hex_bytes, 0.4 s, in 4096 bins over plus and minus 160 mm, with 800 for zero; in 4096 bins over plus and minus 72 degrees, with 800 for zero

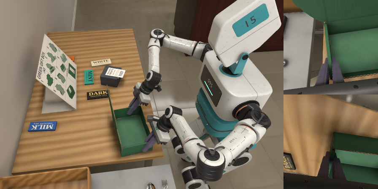R -33 973 831, -48 87 -13, 27 1 -96, 9. L 52 985 606, -45 88 -13, -27 0 96, 9. Base. Camera 1018, 3 71 70, 100 -4 0

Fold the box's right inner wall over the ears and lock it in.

8067E88068047E6808F6581E8037C27FA804800B8F800800800
